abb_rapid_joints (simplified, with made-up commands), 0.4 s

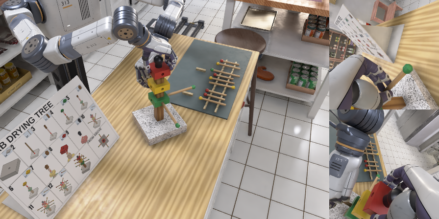R joints 90 17 -58 57 93 -85 -32, 662 -45 289, 1 1 -100, 30 96 1, 53, tips 15 11 124, 21 80 126, 4 78 125, -13 80 122, -28 75 109. L joints 83 26 -77 85 100 -60 -61, 590 -22 157, 36 -12 -93, 31 95 0, 3, tips 16 -38 124, 24 -56 125, 5 -56 124, -10 -43 56, -22 -42 51. Torso joints 694. Base. Camera 1229 -622 882, -48 52 -70, 73 68 1
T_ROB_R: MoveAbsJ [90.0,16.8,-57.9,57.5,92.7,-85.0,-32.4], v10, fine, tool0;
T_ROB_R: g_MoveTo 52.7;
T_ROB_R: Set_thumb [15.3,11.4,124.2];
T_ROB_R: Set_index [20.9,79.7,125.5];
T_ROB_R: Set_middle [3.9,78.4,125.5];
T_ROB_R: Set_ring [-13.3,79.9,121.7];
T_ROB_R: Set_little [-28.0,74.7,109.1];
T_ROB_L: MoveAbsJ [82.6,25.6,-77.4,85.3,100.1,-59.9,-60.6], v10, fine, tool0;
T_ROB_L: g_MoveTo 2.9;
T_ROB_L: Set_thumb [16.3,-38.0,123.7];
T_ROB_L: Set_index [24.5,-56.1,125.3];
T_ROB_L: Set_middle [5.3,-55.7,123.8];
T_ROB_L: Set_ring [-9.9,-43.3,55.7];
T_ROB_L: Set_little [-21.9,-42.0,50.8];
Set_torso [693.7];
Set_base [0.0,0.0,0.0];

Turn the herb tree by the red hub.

T_ROB_R: MoveAbsJ [89.8,16.8,-58.1,57.4,92.5,-84.9,-32.6], v10, fine, tool0;
T_ROB_R: g_MoveTo 38.0;
T_ROB_R: Set_thumb [17.5,47.2,116.1];
T_ROB_R: Set_index [20.7,58.9,121.7];
T_ROB_R: Set_middle [3.2,68.4,123.2];
T_ROB_R: Set_ring [-13.3,76.1,121.4];
T_ROB_R: Set_little [-27.5,75.4,109.0];
T_ROB_L: MoveAbsJ [82.2,25.5,-77.0,84.4,100.9,-60.6,-62.8], v10, fine, tool0;
T_ROB_L: g_MoveTo 0.0;
T_ROB_L: Set_thumb [15.3,-54.0,117.7];
T_ROB_L: Set_index [22.0,-45.6,121.2];
T_ROB_L: Set_middle [5.3,-49.6,121.3];
T_ROB_L: Set_ring [-10.0,-43.5,55.5];
T_ROB_L: Set_little [-21.3,-41.2,51.4];
Set_base [0.0,0.1,0.0];
